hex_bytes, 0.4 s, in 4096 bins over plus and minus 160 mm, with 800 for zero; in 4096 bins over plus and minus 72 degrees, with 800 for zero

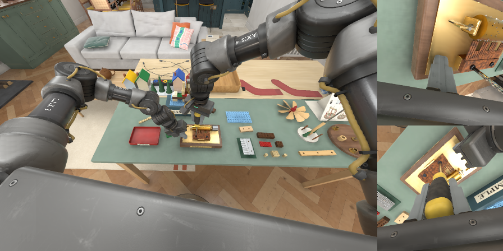R 41 457 360, 0 100 0, -88 0 48, 29. L -20 616 365, 48 88 -1, 88 -48 -3, 0. Base. Head 10 54. Camera 670, 0 81 58, 100 0 0

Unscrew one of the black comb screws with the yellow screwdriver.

8007FB7FE805800266FFD800800800800800800FFA800800800800800
